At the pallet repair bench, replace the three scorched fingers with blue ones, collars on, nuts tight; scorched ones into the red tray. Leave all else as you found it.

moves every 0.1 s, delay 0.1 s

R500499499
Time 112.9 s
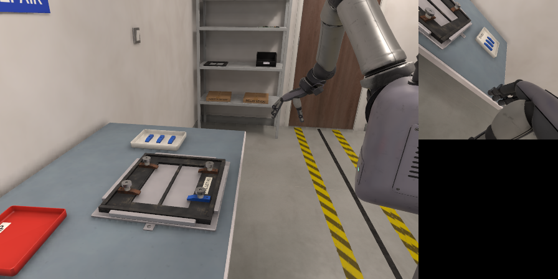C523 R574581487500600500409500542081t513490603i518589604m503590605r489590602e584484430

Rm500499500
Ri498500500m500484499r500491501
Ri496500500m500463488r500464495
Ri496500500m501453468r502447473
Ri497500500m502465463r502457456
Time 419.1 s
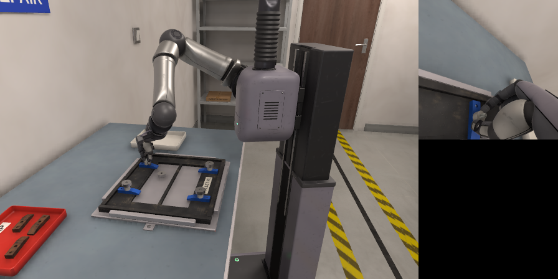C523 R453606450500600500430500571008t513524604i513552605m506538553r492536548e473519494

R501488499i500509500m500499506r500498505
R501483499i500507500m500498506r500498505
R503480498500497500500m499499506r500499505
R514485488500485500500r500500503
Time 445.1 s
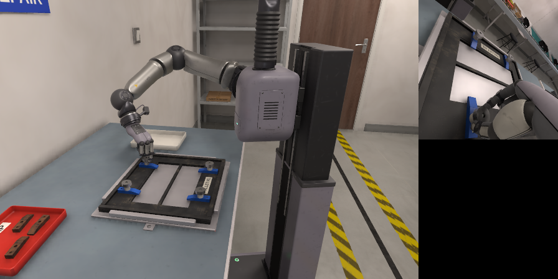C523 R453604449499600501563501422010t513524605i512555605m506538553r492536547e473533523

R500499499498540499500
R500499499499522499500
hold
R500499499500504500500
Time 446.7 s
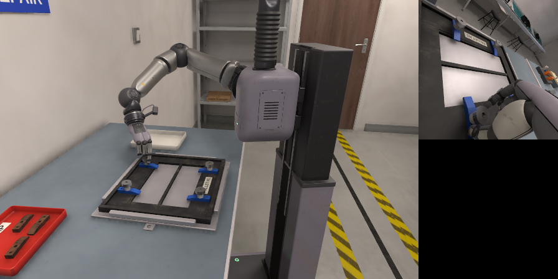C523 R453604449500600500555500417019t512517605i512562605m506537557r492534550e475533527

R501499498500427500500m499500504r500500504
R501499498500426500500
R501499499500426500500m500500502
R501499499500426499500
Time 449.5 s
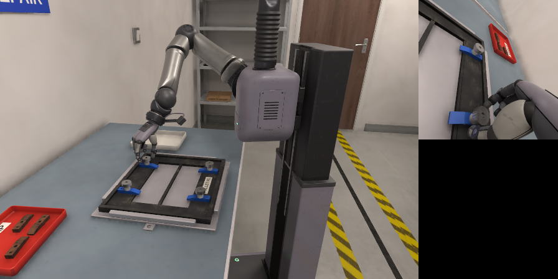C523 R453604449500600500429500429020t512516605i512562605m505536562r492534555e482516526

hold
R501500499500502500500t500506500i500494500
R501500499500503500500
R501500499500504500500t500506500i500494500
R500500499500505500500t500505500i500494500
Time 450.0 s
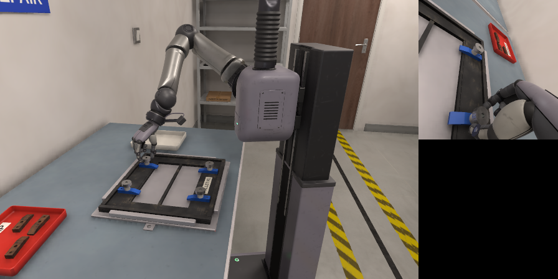C523 R453604449500600500428500430014t512520605i512558606m505536562r492534555e482516526

R500500499500507500500t501504499i501495499
R500500499500511500500t502511497i502488497m500500498r500500499e496506500
R501500499501520500500t502519494i503482494m500500497r500500497
R501500499501531500500t503521493i503481493
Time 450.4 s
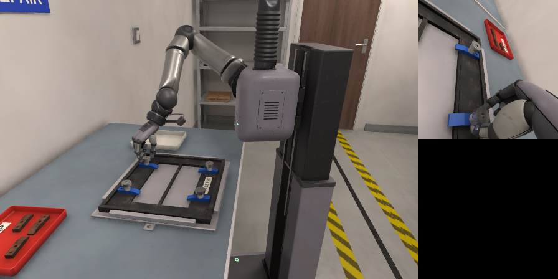C523 R453604449500600500423500436012t512522605i513556606m505536561r492534555e482517525

R501500499501545500500t503521493i503480493m500500497
R501499499500557500500r500500498
R501499499500564500500m500500497r500500498e482502451
R501499499500568501500r500500498
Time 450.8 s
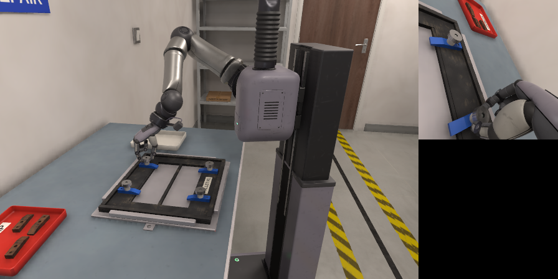C523 R453604449501600500404501473010t512523604i514555605m505536558r492534552e478517519

R501499499500569501500
R501499499501569501500m500500498r500500498
R501499499501569500500
R501499499501569500500
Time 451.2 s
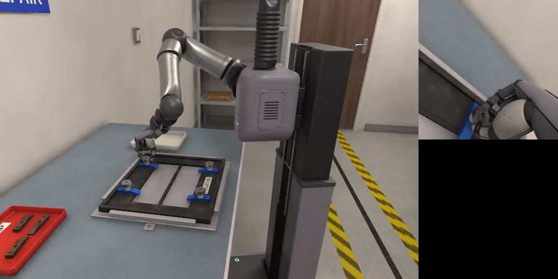C523 R453604449500600499411500545010t512523604i514555605m505536555r492534550e473519502

R501500499500569500500t504521493m500501499r500501499
R500500499500570500500
R500500499500570500500
R500499499500569500500t505521493m500501499r500501499
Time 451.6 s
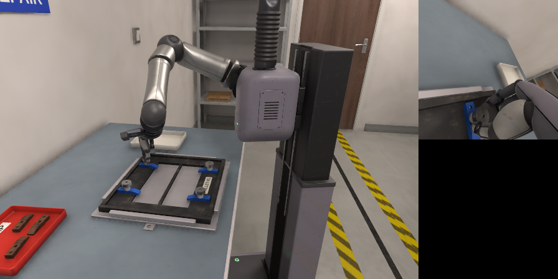C523 R453604449500600500466500594010t512523604i514555606m505537554r492535548e471524492

R500499499500569500500
R500499499500569500500
R500500499500569500500
R500500499500570500500
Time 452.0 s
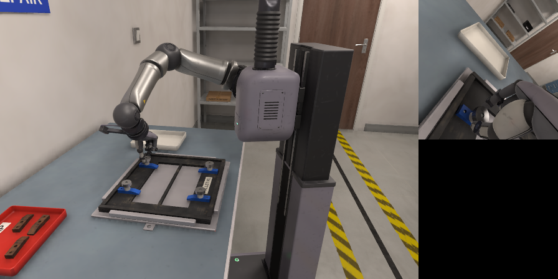C523 R453604449500600500540500592011t513523604i514555606m505538553r492536547e469530489

R500500500500570500500
R499499500500570500500
R500499500500569500500
R500499500500567500500
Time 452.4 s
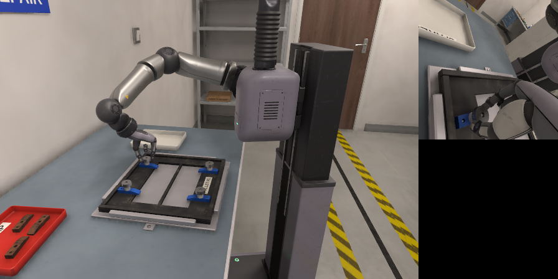C523 R453604449500600500592500538011t514523605i514555606m505538553r492536547e467533496

R500499500500558500500e505505545
R500499500500548499500
R500499500499539500500
R501499500499535500500
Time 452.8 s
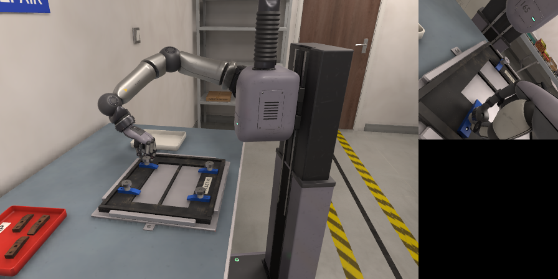C523 R453604449500600500596500473011t513523604i514555606m505538553r492536547e468534509

R501499500500533500500e508503530
R501499500500533500500
R501499500500532500500
R501499500500532500500t506521493
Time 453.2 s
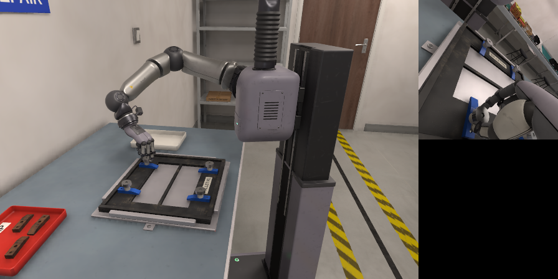C523 R453604449500600500580500440010t512523604i515555606m505538553r492536547e471535518

R501499500500532500500
R501499499500532500500
R501499499500527500500t508521493
R500499499500520501500
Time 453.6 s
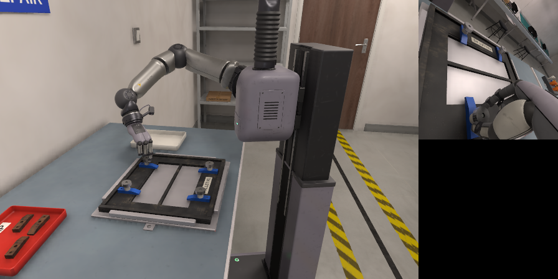C523 R453604449501600500554500416010t512524604i515555606m505538553r492536547e474533525

R499499499500512501500
hold
hold
hold
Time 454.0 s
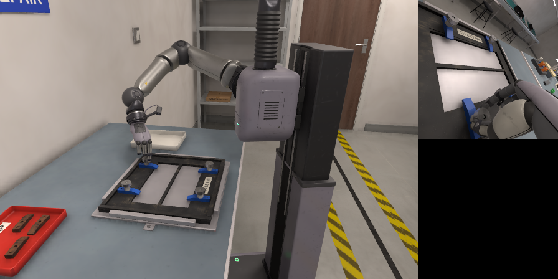C523 R454604449500600500539500408009t514524604i515555606m505538553r492536547e476530528

hold
Rt502510497i500490497
Rt500499500i500499500
R499498499t500499500i500501500
R499497499t500498500i500502500
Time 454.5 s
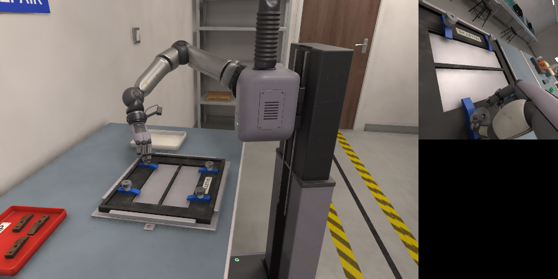C523 R453604449500600500538500407012t514523605i515556606m505538553r492536547e476530528

R500496499t500497500i500503500
R500494499t500492500i500507500m500499502r500499502
R501491499t499485500i499515499m500499506r500499504
R502488499i499512499m500498506r500498505
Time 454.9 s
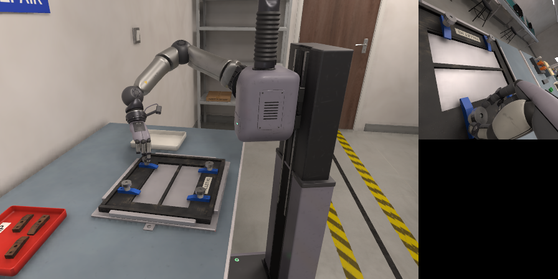C523 R453603449500600500538500407020t514517605i515562606m505537554r492535548e476530528

R505483498i498507500m500499506r500499505
R510478497t499497500i498502500m500500504r500499504
R518469496i499500500r500500503
R526460495
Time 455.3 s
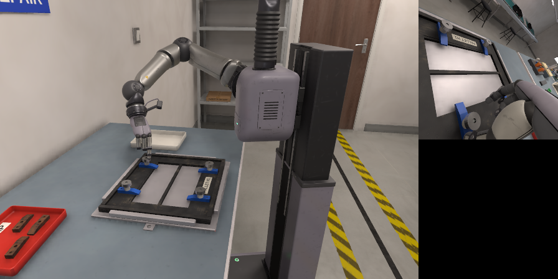C523 R455597449500600500538500407035t513507605i513572606m505536561r492534554e478527529

R531452495m500500501
R533450494
R528457495
R522468496
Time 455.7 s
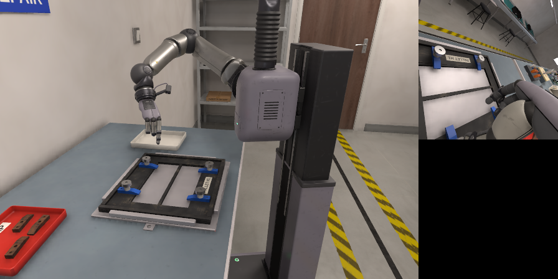C523 R464583448499600500538500407035t513507605i513572606m505536562r492534555e483520531

R513481497
hold
hold
hold
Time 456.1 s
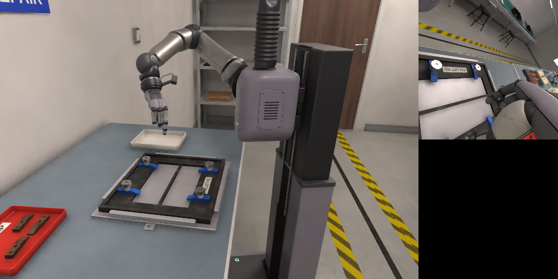C523 R468576447500600500538500407035t513507605i513572606m505536562r492534555e487516533

hold
hold
hold
hold
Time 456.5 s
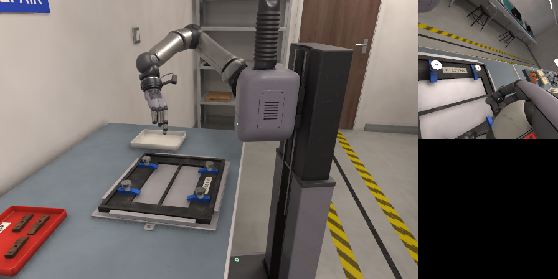C523 R468576447500600500538500407035t513507605i513572606m505536562r492534555e487516533

R500499499
hold
hold
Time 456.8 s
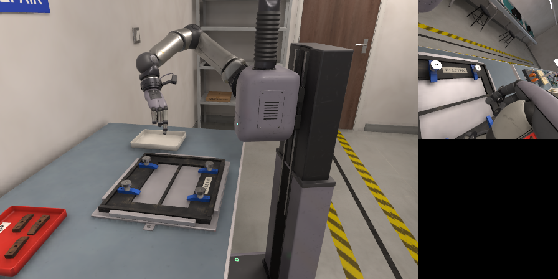C523 R468576447500600500538500407035t513507605i513572606m505536562r492534555e487516533

hold
hold
hold
hold
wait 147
done
